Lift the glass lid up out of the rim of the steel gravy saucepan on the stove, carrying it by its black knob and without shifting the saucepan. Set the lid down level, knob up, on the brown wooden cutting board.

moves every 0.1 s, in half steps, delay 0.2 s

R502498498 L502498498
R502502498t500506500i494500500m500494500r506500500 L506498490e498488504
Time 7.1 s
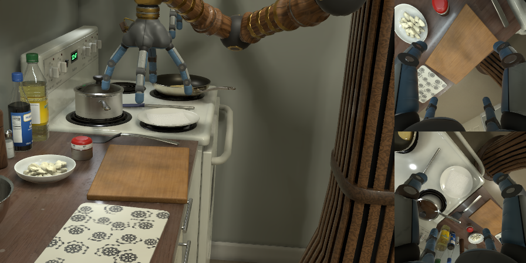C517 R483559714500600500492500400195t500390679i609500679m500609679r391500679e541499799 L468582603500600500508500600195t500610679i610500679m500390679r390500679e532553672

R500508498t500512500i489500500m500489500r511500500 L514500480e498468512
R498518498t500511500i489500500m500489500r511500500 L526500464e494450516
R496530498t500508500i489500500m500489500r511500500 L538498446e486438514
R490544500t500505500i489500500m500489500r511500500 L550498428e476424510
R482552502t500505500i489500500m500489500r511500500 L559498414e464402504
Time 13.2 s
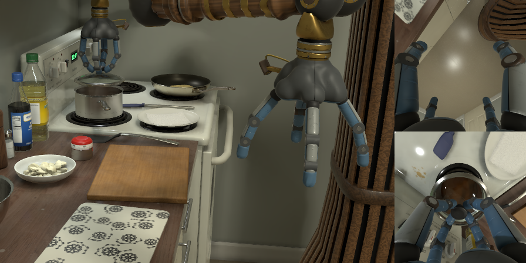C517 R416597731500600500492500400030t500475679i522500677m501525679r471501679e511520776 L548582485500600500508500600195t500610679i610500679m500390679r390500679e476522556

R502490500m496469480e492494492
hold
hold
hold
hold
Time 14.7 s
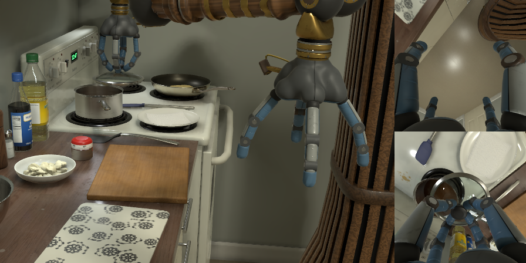C517 R437593715499600501492501400030t500475679i522500677m501524679r471501679e517518783 L549582485500600500508500600195t500610679i610500679m500390679r390500679e476522556

R569502414e480508480
R563502410e472508472
R557502406e464510462
R553502402e460512456
R545502400e454512446
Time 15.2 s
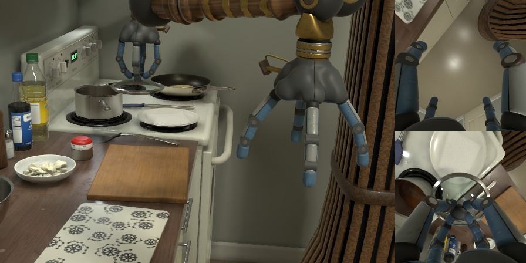C517 R455594692499600501492501400030t500475679i522500677m501524678r471500679e514519780 L548582485500600500508500600195t500610679i610500679m500390679r390500679e476522556

R539504398e450514436
R529504396m495469481e448514428
R521504396e448508422
R515506396e451510416
R511506394e453510408
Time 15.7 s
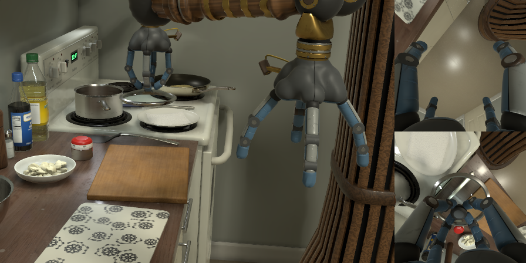C517 R465596664500600501492501400030t500474679i522500677m500524678r471500679e502522764 L548582485500600500508500600195t500610679i610500679m500390679r390500679e476522556

R509506394e459510410
R509510396e463510404
R507516398t500523487i476499486e469516404
R507526400e475520404
R507542408e483528414
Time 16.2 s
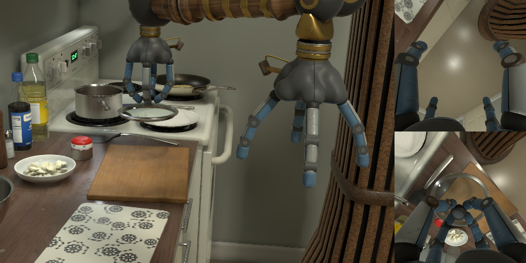C517 R467599634501600501492501400030t500474679i522500677m500524678r471500679e489524739 L548582485500600500508500600195t500610679i610500679m500390679r390500679e476522556

R507554420e490536424
R504562442e496538442
R504562464e500534458
R504558482e504534478
R502546492e506532488
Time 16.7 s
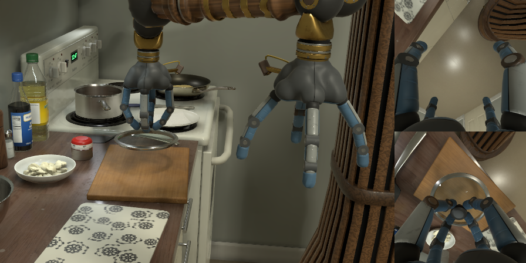C517 R468613612501600501492501400030t500475679i522500677m500524678r471500679e485531716 L548582485500600500508500600195t500610679i610500679m500390679r390500679e476522557

R502532500e504522496
R502520502t500523486i476498486e502512498
R502506502e502508500
Re500500496
hold
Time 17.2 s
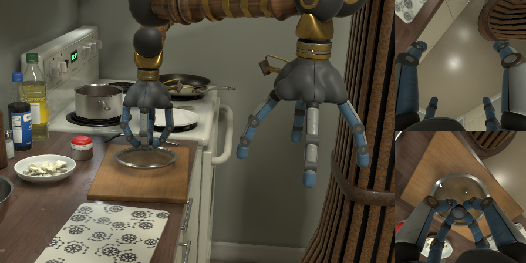C517 R468624610500600500492501400030t500474679i522500677m500524678r471500679e486538712 L548582485500600500508500600195t500610679i610500679m500390679r390500679e475522557

hold
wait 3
R502498504i477498486m495470481
hold
hold
R502496502
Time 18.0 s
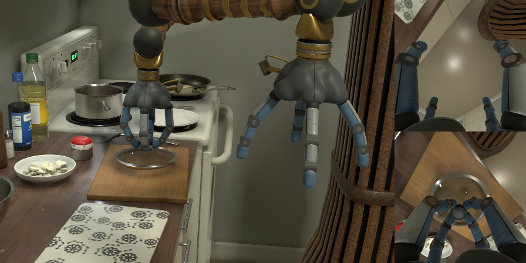C517 R468624610500600500492500400030t500474679i522500677m500524678r471500679e486538712 L548582485500600500508500600195t500610679i610500679m500390679r390500679e476522557

hold
R502498502
R502502502i477497487
R502508502
R502508502
R504508502
R504508502
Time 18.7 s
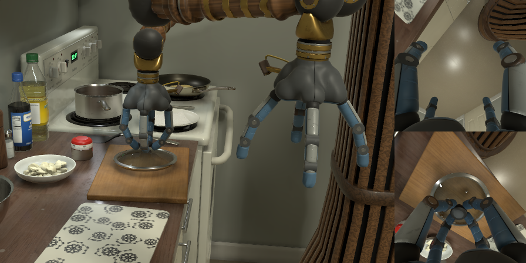C517 R468626611500600500492500400030t500474679i522500677m500524678r471500679e486539712 L548582485500600500508500600195t500610679i610500679m500390679r390500679e476522557

R502508502
R502508502
R502510502
R502496502
hold
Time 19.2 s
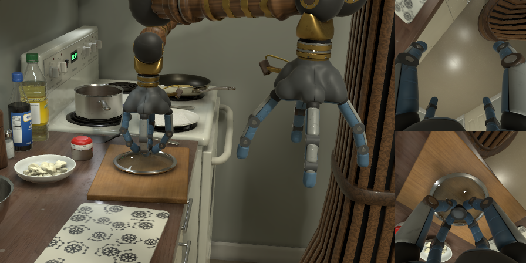C517 R468628610500600500492500400030t500475678i522500677m500524678r471500679e486540712 L549582485500600500508500600195t500610679i610500679m500390679r390500679e476522557

hold
hold
hold
hold
R504500502t500515492i486498493m496481490r521499490
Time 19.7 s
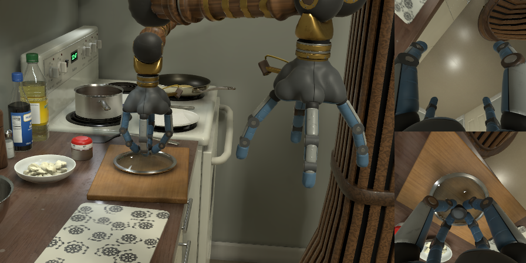C517 R468628610500600501492501400030t500475678i522500677m500524678r471499679e486540712 L548582485500600500508500600195t500610679i610500679m500390679r390500679e475522557

Rt500503499i497500499m499496499r504500499
R502500502t500499500i501500500m500501500r499500500
Rt500499500i501500500m500501500r499500500
Rt500498499i502500499m500501499r499500499
Rt500498499i502500499m500502499r498500499
R502492504t500493500i509500501m500509500r493500500
R502480504t500488500i515500501m500515500r487500499
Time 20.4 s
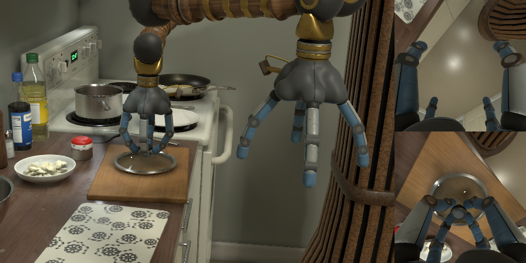C517 R468628610500600500492500400036t500471678i524500677m500527679r468500679e486540712 L548582485500600500508500600195t500610679i610500679m500390679r390500679e475522557

R504460502t500484501i519500502m500518501r485500500
R504444500t500483500i520500501m500518500r484500500
R508426502t500483500i520500501m500518500r483500500e492462504
R516414502t500483500i519500500m500518500r483500500e492456506
R528410500t500483500i519500500m500518500r482500500e492452502
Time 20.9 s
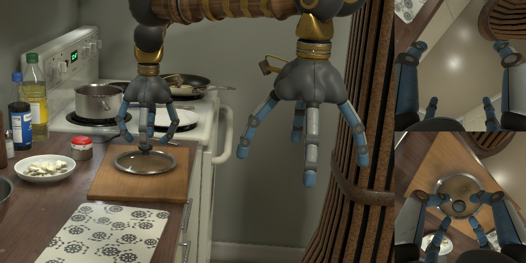C517 R468618611500600500492500400078t500451679i547500679m500548679r450500679e486537713 L548582485500600500508500600195t500610679i610500679m500390679r390500679e476522557

R536416498t500488500m500513500r488500500
R536430498i508500500
R532444498
R524462500
R514476502
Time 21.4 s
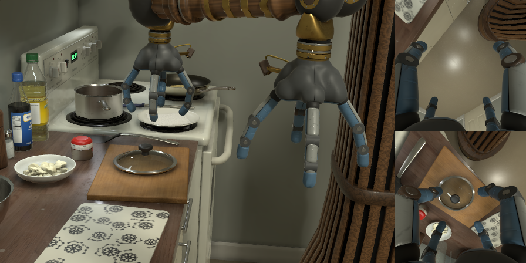C517 R475597610499600500492500400118t500431679i569500679m500569679r430500679e484526714 L549582485500600500508500600195t500610679i610500679m500390679r390500679e476522557

R508490502
R504496502
hold
hold
hold
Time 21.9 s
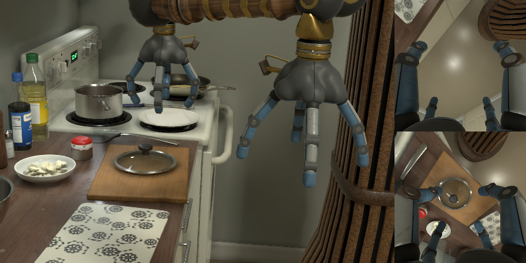C517 R478593610500600500492500400119t500431679i569500679m500569679r430500679e483523714 L548582485500600500508500600195t500610679i610500679m500390679r390500679e475522557

hold
hold
hold
hold
hold
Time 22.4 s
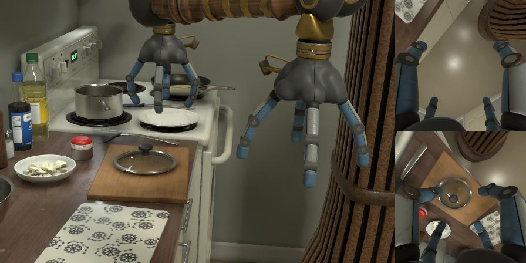C517 R478593610500600500492500400119t500431679i569500679m500569679r430500679e483523714 L548582485500600500508500600195t500610679i610500679m500390679r390500679e475522557

done
